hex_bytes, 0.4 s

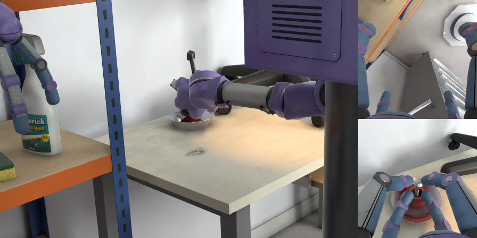R 12 436 1637, -14 32 94, 79 60 -8, 30, tips 0 -25 179, 25 0 179, 0 25 179, -25 0 178. L -317 235 875, 0 100 0, 76 0 65, 195, tips 0 110 179, 110 0 179, 0 -110 179, -110 0 179. Camera 528, -2 29 96, 100 6 0

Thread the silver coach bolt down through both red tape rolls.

964881567800800800D8A800800800800800800800800800800800800800800800800800800000800800800800800800800800800800800800
